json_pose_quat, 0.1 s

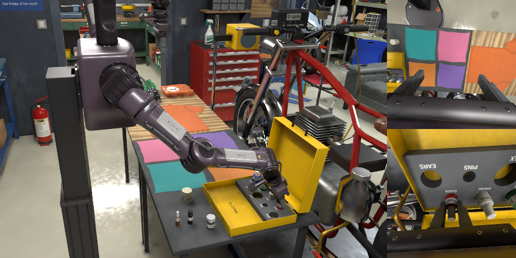R 670 -244 58, 41 2 -91, -6 100 0, 22. L 327 407 556, 0 0 -100, 0 100 0, 110. Base. Camera -23 -1205 897, 28 86 -42, 95 -30 2
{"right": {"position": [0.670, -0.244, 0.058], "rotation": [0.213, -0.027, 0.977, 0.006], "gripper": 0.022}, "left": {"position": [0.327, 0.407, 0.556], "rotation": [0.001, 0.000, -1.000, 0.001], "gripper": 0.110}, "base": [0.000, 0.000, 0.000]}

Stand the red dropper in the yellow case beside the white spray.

{"right": {"position": [0.670, -0.244, 0.055], "rotation": [0.213, -0.028, 0.977, 0.006], "gripper": 0.014}}
